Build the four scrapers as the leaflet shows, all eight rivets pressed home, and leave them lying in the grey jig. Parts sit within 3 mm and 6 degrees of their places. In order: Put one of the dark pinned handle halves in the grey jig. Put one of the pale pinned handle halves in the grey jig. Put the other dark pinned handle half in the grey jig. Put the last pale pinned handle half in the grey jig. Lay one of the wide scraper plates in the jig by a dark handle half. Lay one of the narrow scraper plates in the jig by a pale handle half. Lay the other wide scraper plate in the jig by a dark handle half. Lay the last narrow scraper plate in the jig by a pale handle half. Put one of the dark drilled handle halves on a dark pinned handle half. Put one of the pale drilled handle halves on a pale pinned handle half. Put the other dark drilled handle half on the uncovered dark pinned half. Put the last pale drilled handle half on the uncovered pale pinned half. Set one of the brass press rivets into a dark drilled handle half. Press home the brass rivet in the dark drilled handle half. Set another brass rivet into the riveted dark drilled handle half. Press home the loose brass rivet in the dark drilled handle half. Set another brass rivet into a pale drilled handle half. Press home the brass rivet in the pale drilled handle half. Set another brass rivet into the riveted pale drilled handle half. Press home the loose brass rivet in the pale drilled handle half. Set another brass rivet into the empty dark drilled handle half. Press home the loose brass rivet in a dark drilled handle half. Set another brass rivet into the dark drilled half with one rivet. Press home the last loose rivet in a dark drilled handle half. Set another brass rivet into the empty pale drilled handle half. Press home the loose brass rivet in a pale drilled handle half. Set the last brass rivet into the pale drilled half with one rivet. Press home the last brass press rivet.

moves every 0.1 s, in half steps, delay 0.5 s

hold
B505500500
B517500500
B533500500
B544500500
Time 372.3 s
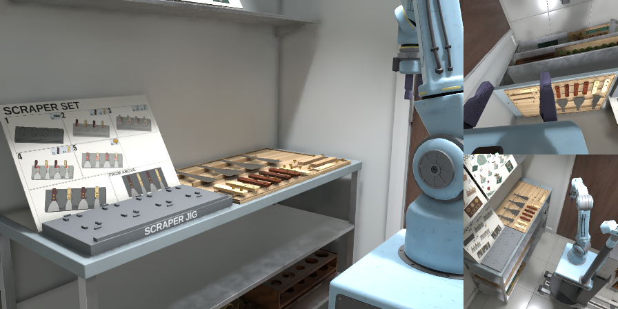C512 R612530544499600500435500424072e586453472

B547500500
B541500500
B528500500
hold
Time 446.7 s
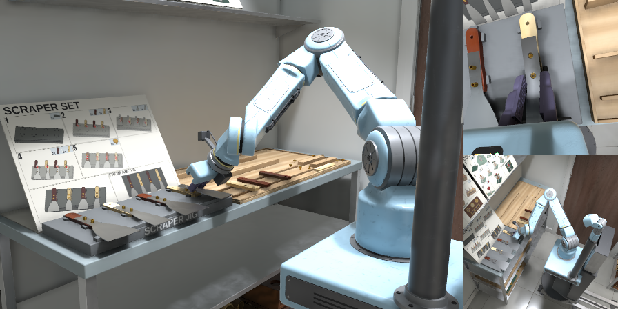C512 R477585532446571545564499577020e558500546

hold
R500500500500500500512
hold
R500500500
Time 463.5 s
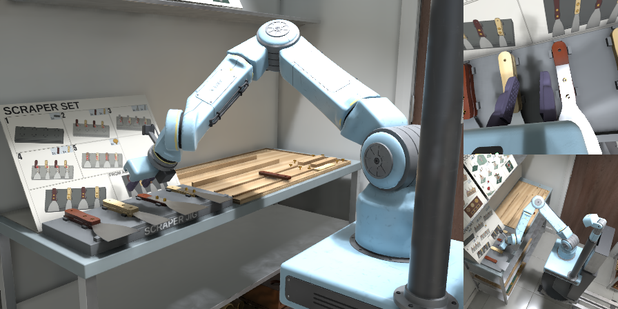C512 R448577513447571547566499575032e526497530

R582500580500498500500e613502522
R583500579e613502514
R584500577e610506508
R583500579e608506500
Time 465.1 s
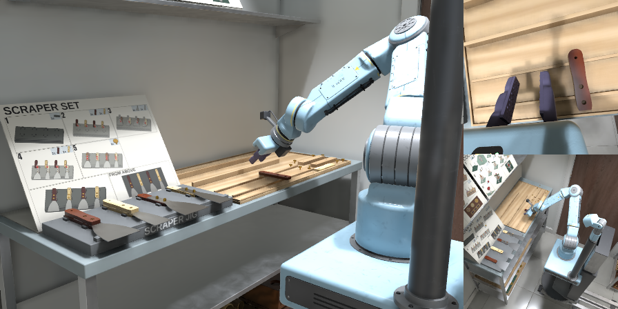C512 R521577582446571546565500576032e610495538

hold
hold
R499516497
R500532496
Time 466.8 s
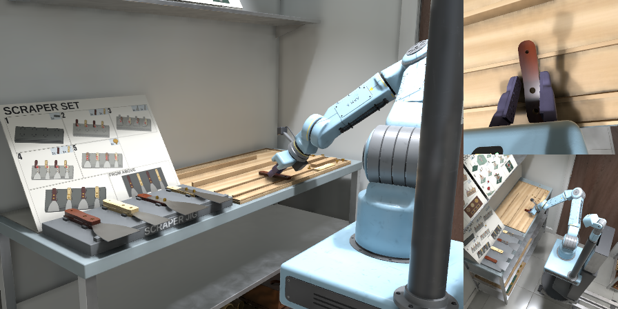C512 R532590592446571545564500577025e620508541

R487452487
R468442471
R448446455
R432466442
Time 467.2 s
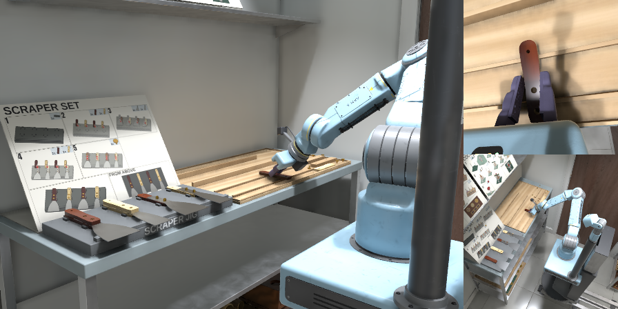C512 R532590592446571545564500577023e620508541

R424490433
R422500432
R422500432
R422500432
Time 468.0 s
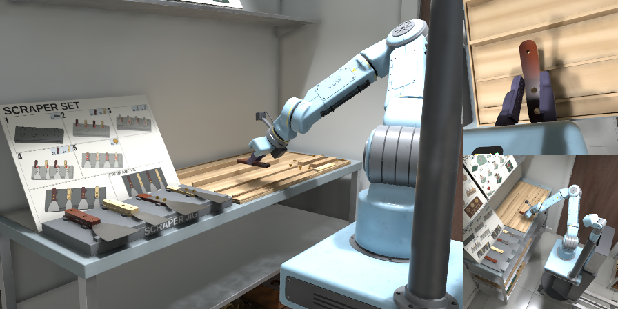C512 R513578575446571545564500577023e607497541

R421500429e400494500
R422502432e398496494
R424500433e399500490
R422500432e398500483
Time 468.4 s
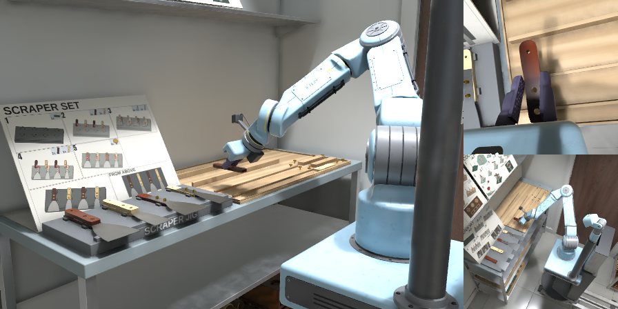C512 R496577560446571545564500577023e591497545

R421500429e398500476
R425504431501500498500e402506473
R431508437e408512475
R442518449e424520479
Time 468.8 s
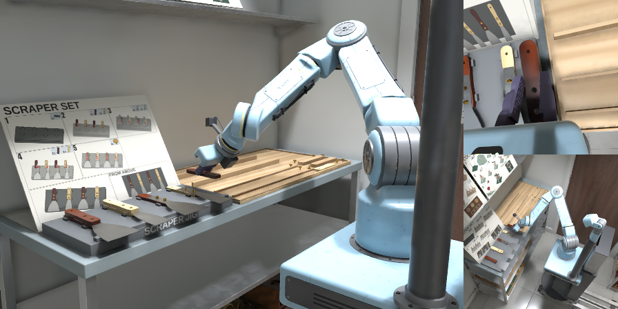C512 R479578545446571546564500577023e569496546

R457524462e440524487
R479518480
R494506494
hold
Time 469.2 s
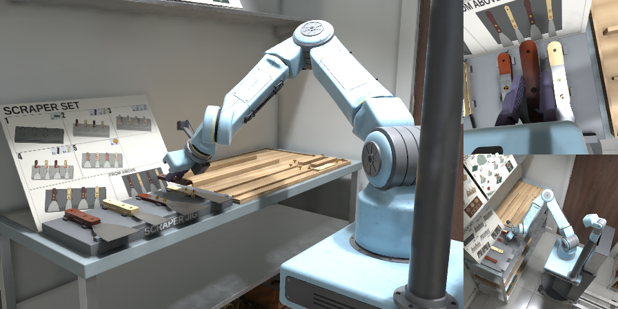C512 R462578529446571546564499577023e547497541

hold
R500502500
R500506500
R500506500
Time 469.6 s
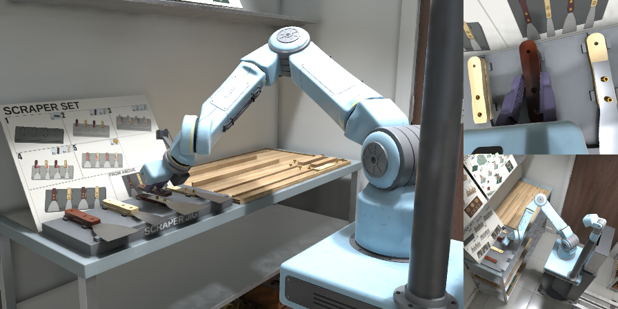C512 R452582521446571546564499576023e534501538

R500506500
hold
R500504500
R502506501
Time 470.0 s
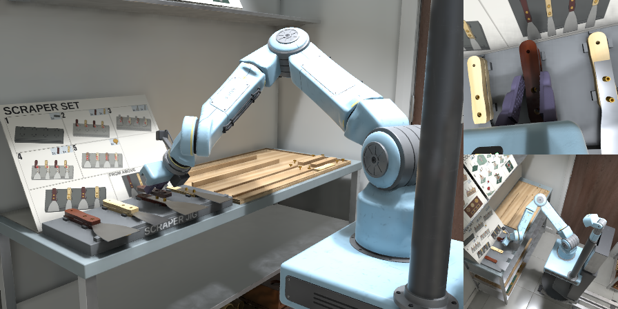C512 R452582521446571546564499577023e534501538

R500506500
hold
R500500500
hold
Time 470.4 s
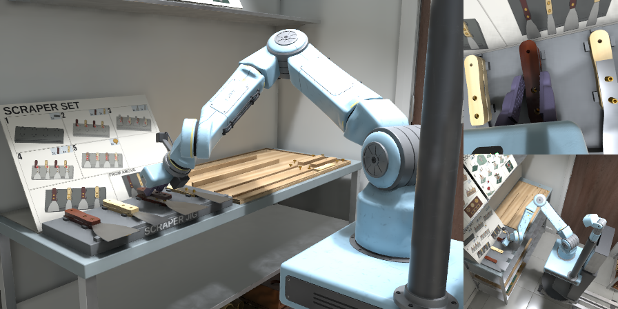C512 R452583521446571546564499577023e533502538

hold
R500504500500502500500
R500506500500504500510
R500504500500502500508
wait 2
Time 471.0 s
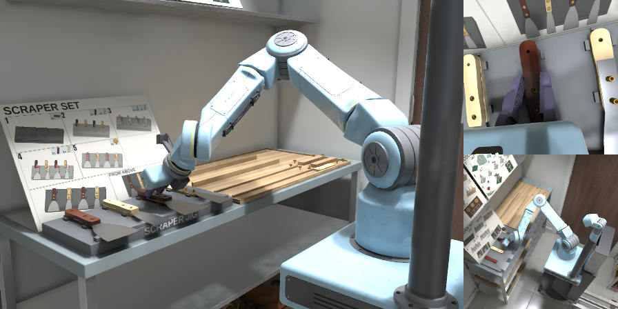C512 R452584521446571546564499577023e533503538

R502496501
R506480506500502500500
R517464515500506500500
R547470538500518500500e546466502
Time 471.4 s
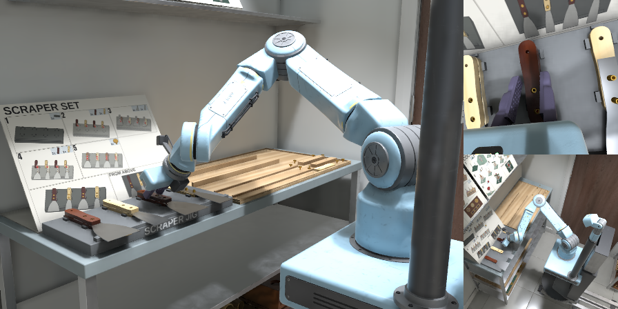C512 R452585521447571547566499576032e532503538

R578490564500528500500e559474510
R593500575500532500500e565476512
R594500573500532500500e565474509
R592500572500532500500e561478507
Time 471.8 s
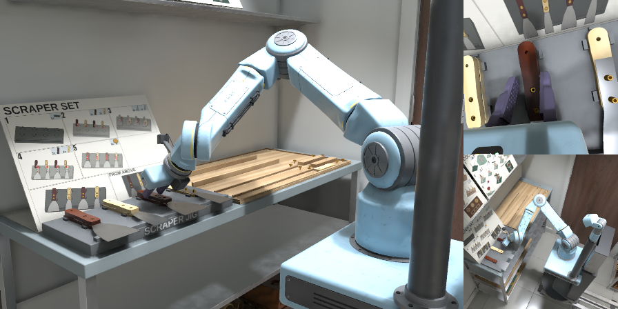C512 R453584522447571547566499575032e533501538

R592500572500532500500e561480504
R593502570500532500500e562482502
R592500572500534500500e560484501
R592500572500534500500e560488501
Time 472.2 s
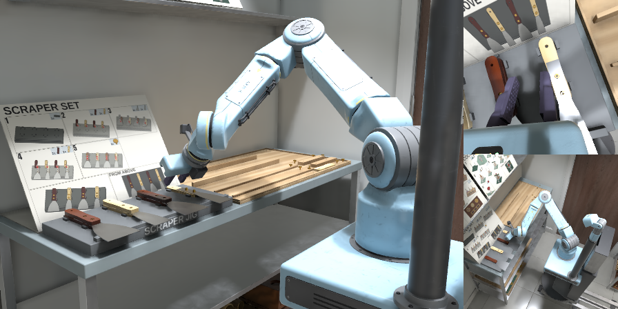C512 R468580533456571556578499562032e545495539

R592500572500532500500e559488499
R592500572501532498500e558490497
R592500572501532498500e556494496
R590502571500532500500e553496497
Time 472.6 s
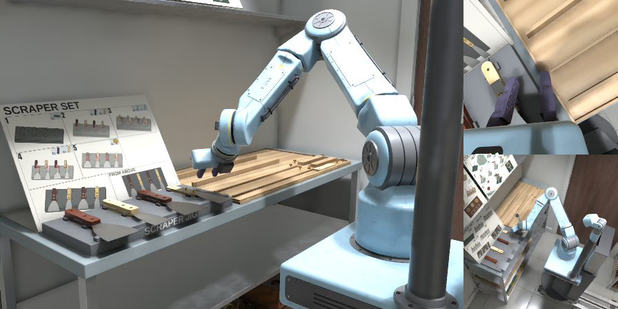C512 R488580549471571564591500541032e559490540

R594500573500532500500e551496496
R591500569500532500500e547498496
R593500570500532500500e546502497
R591500569500532500500e542504500
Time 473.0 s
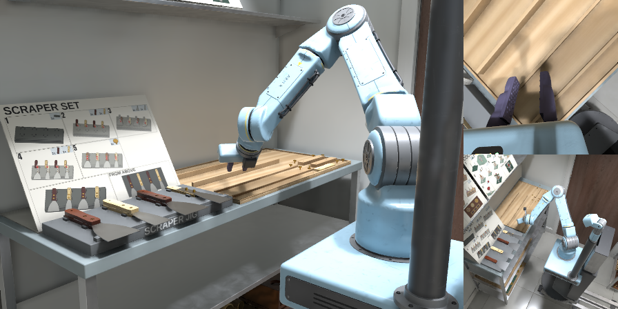C512 R509580565488571570599500517032e572488540

R593500570500532500500e537508501
R591500569500532500500e534510502
R591500569501532498500e530514504
R593500570501532498500e529518506
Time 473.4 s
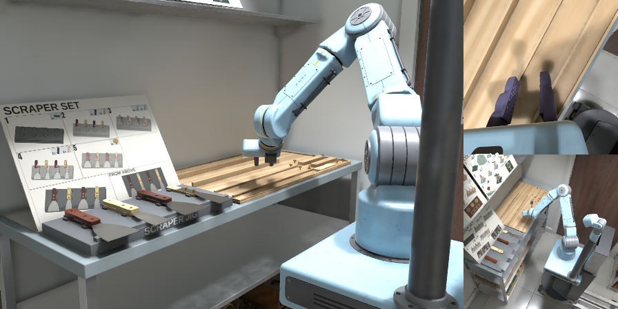C512 R529580581505571570600500493032e584487539

R593500570500532500500e528520508
R591500569500532500500e524524510
R584504565500530500500e519528514
R569514551500524500500e513530517
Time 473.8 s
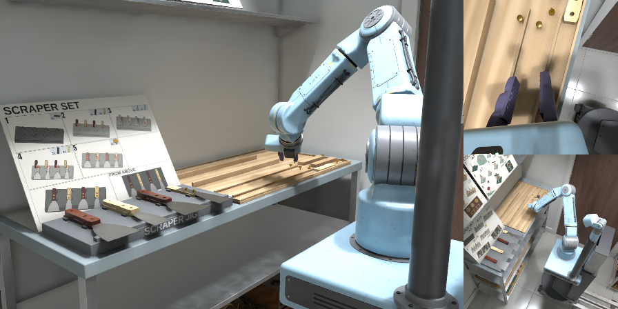C512 R549580596522571567595500469032e593489539

R548524536501516498500e510532518
R522518518501508498500e503520511
R506506506
hold
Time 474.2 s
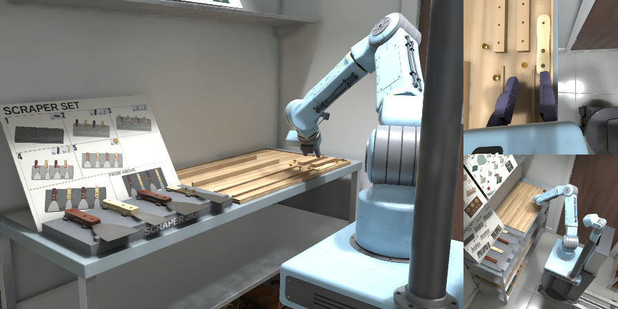C512 R569580612538571559584500446032e599494541

hold
R487514490
R476526478
R478532482
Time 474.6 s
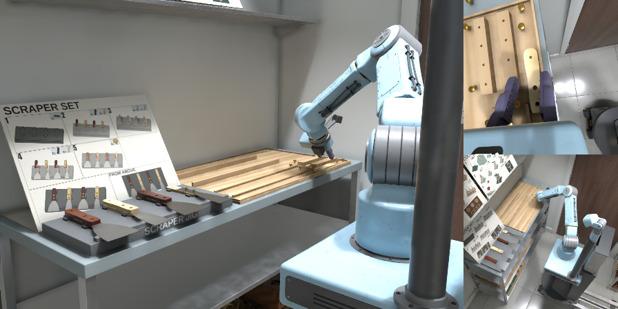C512 R580584621546571554576500435032e601500545

R489530491
R495520497
R495508501
hold
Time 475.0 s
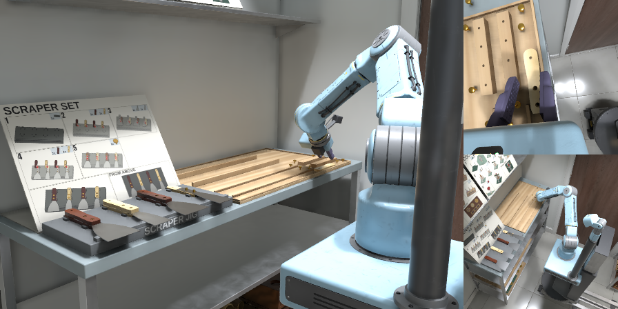C512 R580584620546571554576500435032e600500545

R500502500
R500502500500500500468
hold
hold
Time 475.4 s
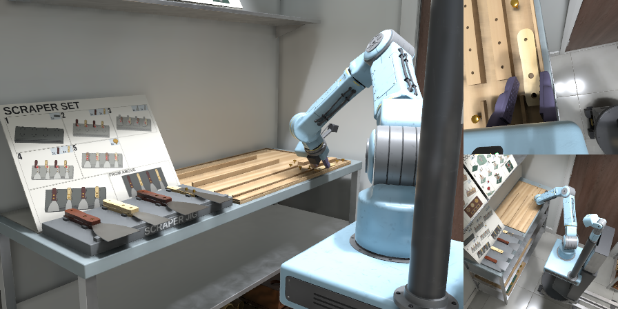C512 R576591617546571554576500435032e597502547

hold
hold
hold
R500498500
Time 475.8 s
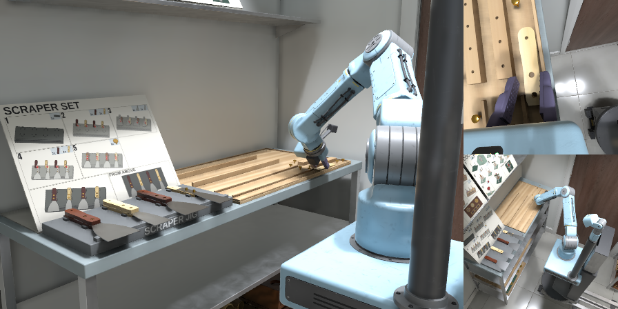C512 R576591617546571554576500435030e597502547

R500482500e509492494
R499466502
R499474502
hold
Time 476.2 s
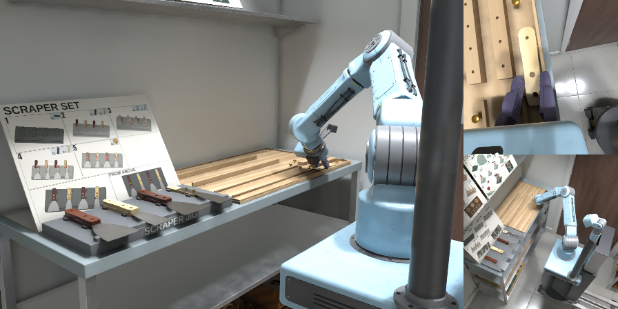C512 R576591617546571554576500435023e597502547

R500500500
hold
R498496499
R491476492500496500500
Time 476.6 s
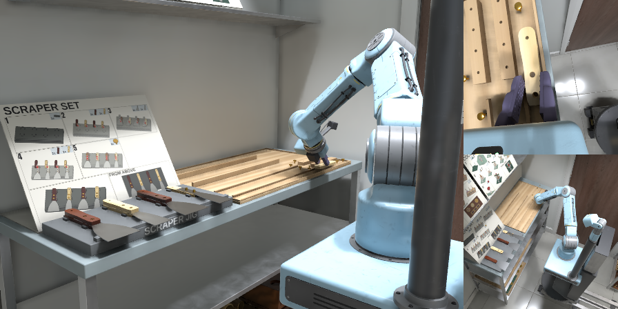C512 R576587618546571554576500435023e598501546

R475456480500490500500
R449464460500478500500e498462476
R426484444500468500500e498470480
R417496436500464500500e490476485
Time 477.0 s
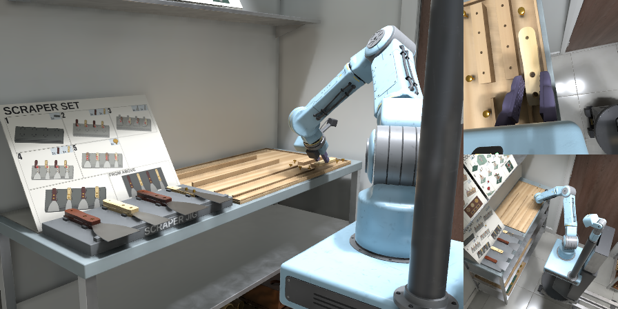C512 R576586618546571554576500435023e598500546

R411498434499462502500e484478488
R411500434499462502500e482484491
R414500434500462500500e481488493
R415502432500462500500e479492496
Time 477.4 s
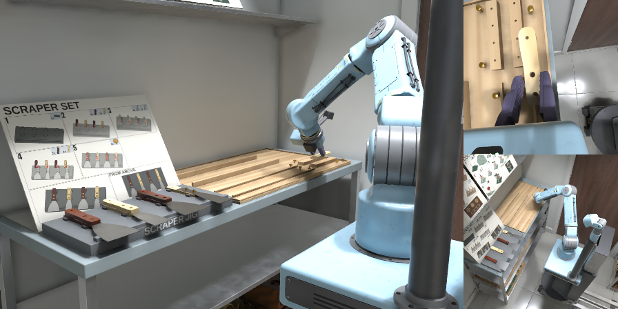C512 R570579613541571558582500443023e597493542

R412500433500462500500e477494500
R412498433500462500500e473496502
R412500433500462500500e470498503
R414500434499464502500e468502506
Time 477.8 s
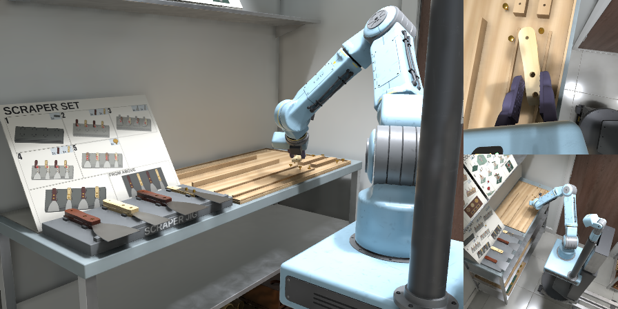C512 R551579598523571567595500468023e594489539

R413500431497462501500e468504506
R411500430500462500500e463506508
R413500431500462500500e460510508
R412500433500462500500e459512510
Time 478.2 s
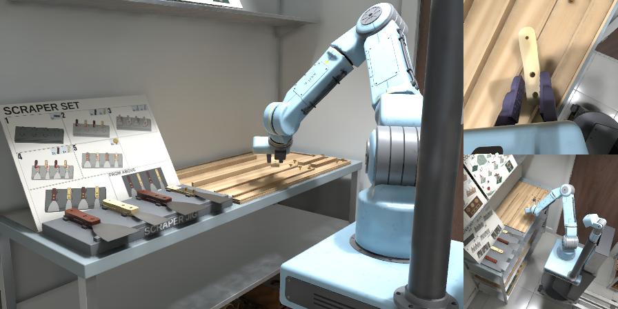C512 R532579583502571571600500497023e588487539

R411500430500462500500e454514510
R413500431500462500500e453514509
R413500431500462500500e453516509
R413500431500462500500e451518508
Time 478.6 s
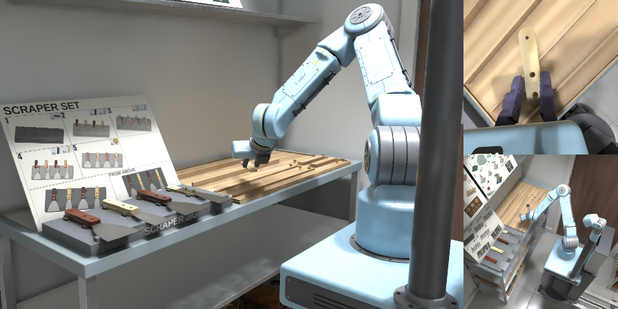C512 R512579568482571568597500526023e581488540

R417502433500462500500e452520506
R433508445499470502500e457524509
R453516462499480502500e465528512
R475512480500488500500
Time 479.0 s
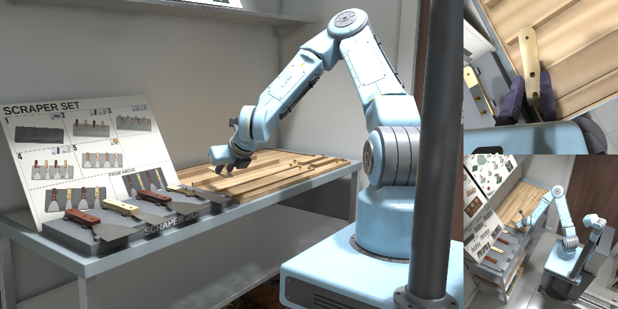C512 R493579553463571560585499553023e570490542

hold
hold
hold
R500504500
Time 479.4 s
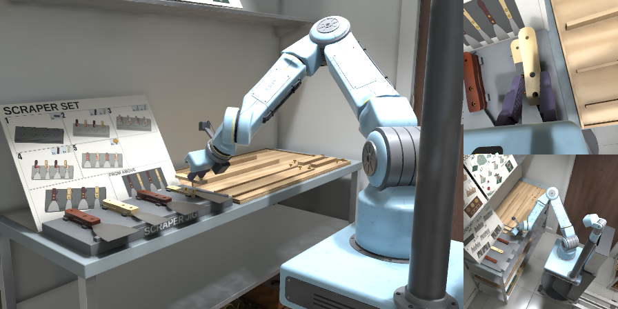C512 R475580538449571549568499573023e559495543

R500506500
R500508500
R500506500
R500504500
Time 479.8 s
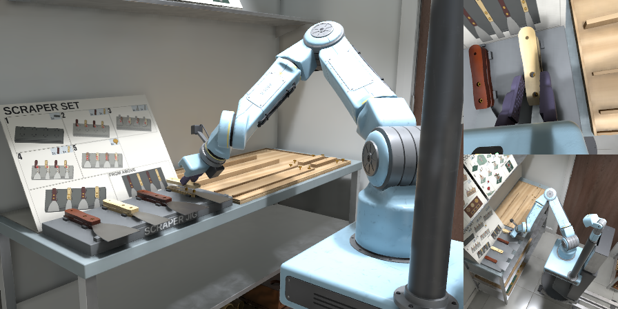C512 R472581536446571546564499577023e557497544

R500504500
R500506500
R500506500
hold
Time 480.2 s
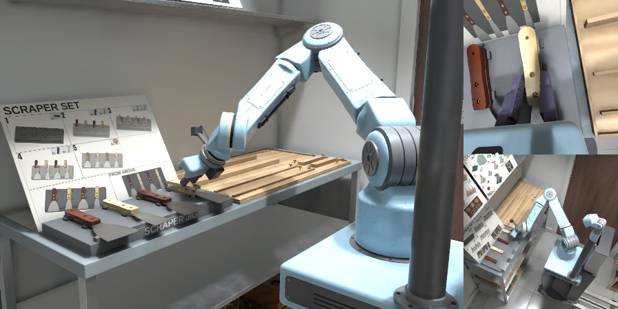C512 R472582536446571546564499577023e556498545

hold
hold
R502502501500502500500
R502504501500504500510
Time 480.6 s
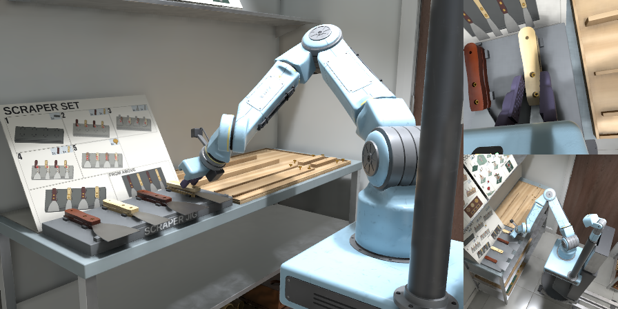C512 R472583536446571546564499577023e556499545

R500504500500502500508
hold
hold
R502498501
R506478506
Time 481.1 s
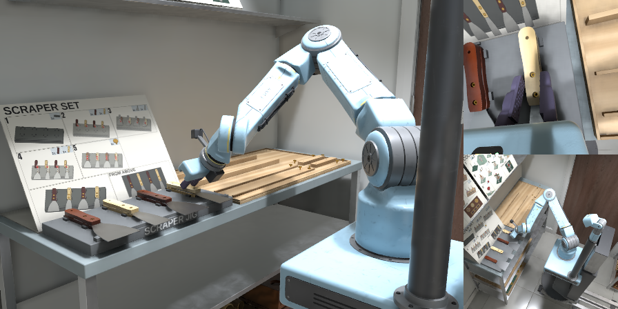C512 R472584536447571546565499576023e556499545

R514460515500500500487
R536466541e563474496
R557484567e591494508
R568494581e600504512
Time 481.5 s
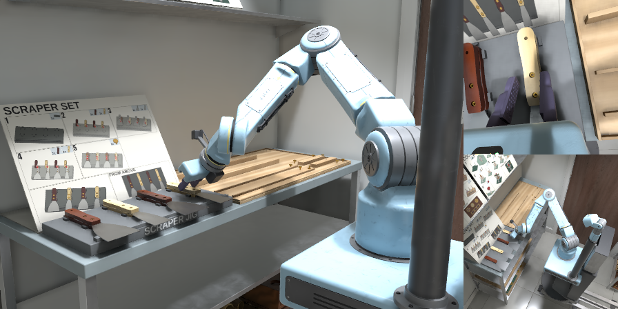C512 R472584536447571547565499576032e555500545

R569496579e599504506
R569500579
R570502582
R570500582
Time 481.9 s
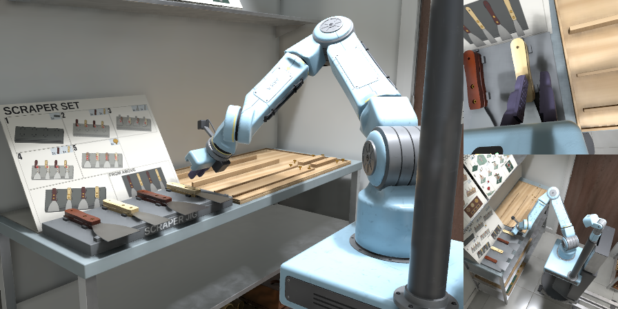C512 R478578542447571547566499576019e563494544

R571500580e574506489
R569500579e566506488
R569502579499498502500e553498485
R567500578e541492483
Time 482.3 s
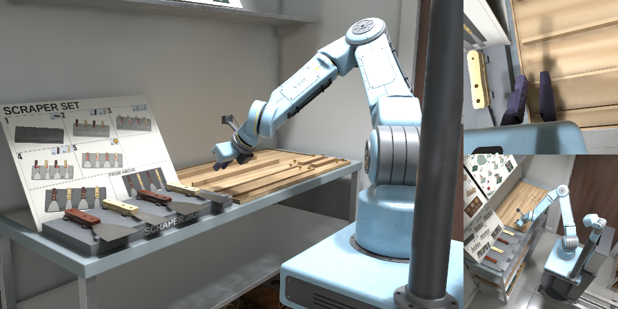C512 R493578560447571546565499576019e584495545

R569500579
R569500579
R569500579
R569502579
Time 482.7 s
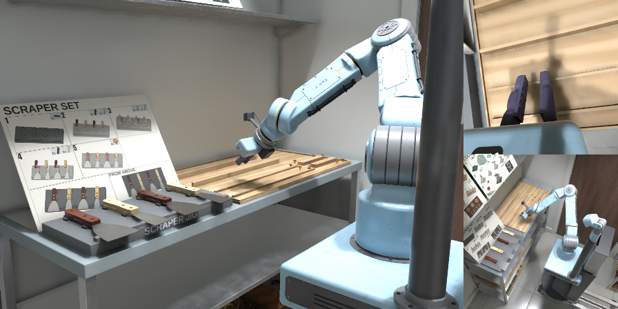C512 R508578578447571546565500576019e600496542

R567502578
R567502575
R567506575
R561516570
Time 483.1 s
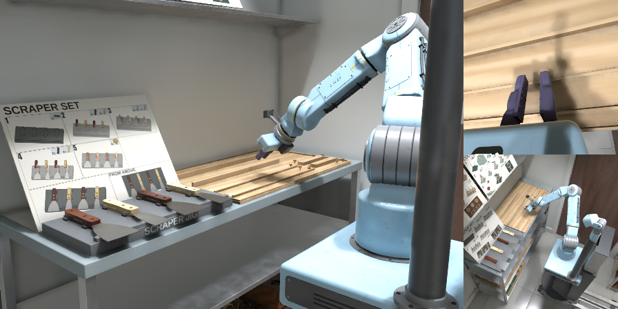C512 R524578595446571545565500576019e606493539

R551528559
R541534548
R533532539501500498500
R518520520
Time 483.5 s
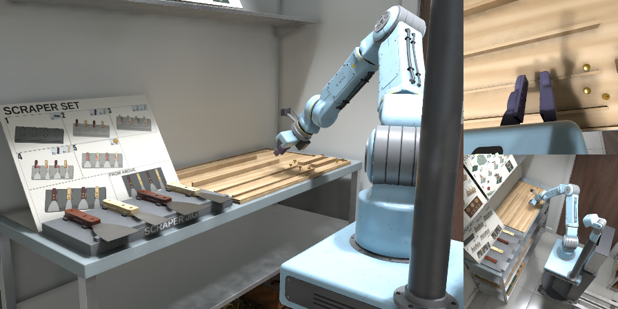C512 R539578613446571546565500576019e599489538

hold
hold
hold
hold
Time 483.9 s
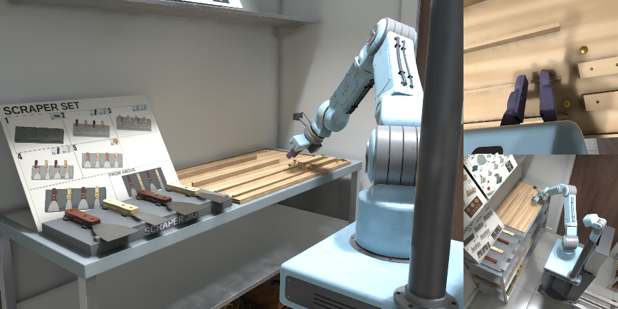C512 R549584625446571545565501576019e597495543

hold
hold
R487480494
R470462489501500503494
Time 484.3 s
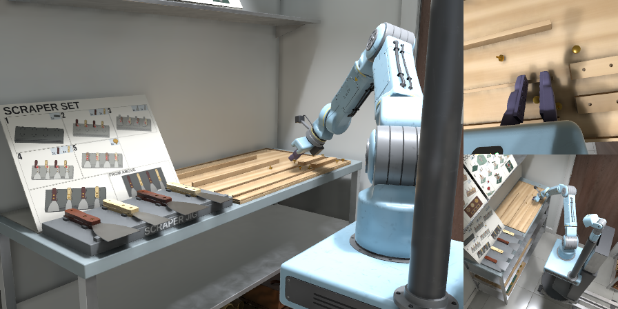C512 R551586627446571546565500576019e597498544

R445462479506500509500
R429478471511500513500
R429502471510500511500
R437522473506500509500
